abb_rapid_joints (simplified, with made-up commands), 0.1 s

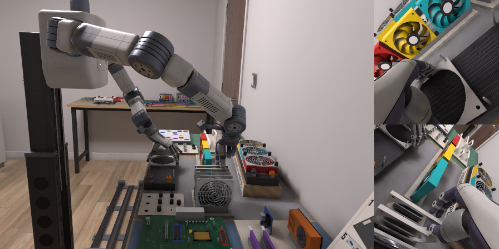R joints 82 34 -123 59 -28 49 82, 594 -216 931, 0 0 -100, 0 100 0, 16, tips 15 32 124, 23 62 125, 6 62 126, -10 40 66, -21 39 60. L joints 24 32 -81 110 -9 -73 80, 378 58 841, 2 0 -100, -99 10 -2, 96, tips 16 24 116, 21 -110 122, 5 -104 126, -12 -105 122, -31 -124 85. Torso joints 861. Base. Camera 419 -1158 1299, 5 97 -22, 100 -4 3
T_ROB_R: MoveAbsJ [81.7,34.0,-122.9,58.9,-28.0,49.4,82.2], v10, fine, tool0;
T_ROB_R: g_MoveTo 15.5;
T_ROB_R: Set_thumb [14.7,31.5,124.1];
T_ROB_R: Set_index [23.5,62.0,125.3];
T_ROB_R: Set_middle [6.4,62.1,125.6];
T_ROB_R: Set_ring [-9.7,40.0,65.9];
T_ROB_R: Set_little [-21.5,38.9,59.7];
T_ROB_L: MoveAbsJ [24.4,32.2,-81.4,110.4,-8.7,-73.5,80.2], v10, fine, tool0;
T_ROB_L: g_MoveTo 96.0;
T_ROB_L: Set_thumb [16.0,24.2,116.0];
T_ROB_L: Set_index [21.1,-110.4,121.9];
T_ROB_L: Set_middle [4.6,-104.3,125.6];
T_ROB_L: Set_ring [-12.4,-105.2,122.2];
T_ROB_L: Set_little [-30.6,-123.5,85.2];
Set_torso [860.5];
Set_base [0.0,0.0,0.0];

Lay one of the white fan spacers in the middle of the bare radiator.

T_ROB_R: MoveAbsJ [81.4,33.7,-122.8,58.2,-27.9,49.7,82.1], v30, fine, tool0;
T_ROB_R: g_MoveTo 15.8;
T_ROB_R: Set_thumb [14.6,31.7,124.1];
T_ROB_R: Set_index [24.2,62.6,125.4];
T_ROB_R: Set_middle [6.4,63.0,125.6];
T_ROB_R: Set_ring [-9.8,40.0,65.9];
T_ROB_R: Set_little [-21.3,38.8,59.6];
T_ROB_L: MoveAbsJ [23.9,31.7,-81.5,108.2,-9.4,-71.8,80.8], v100, fine, tool0;
T_ROB_L: Set_thumb [13.8,21.2,117.3];
T_ROB_L: Set_index [21.0,-100.1,125.8];
T_ROB_L: Set_middle [4.1,-98.3,126.0];
T_ROB_L: Set_ring [-12.7,-103.4,122.3];
T_ROB_L: Set_little [-30.4,-124.1,84.7];
Set_base [0.0,0.1,0.0];
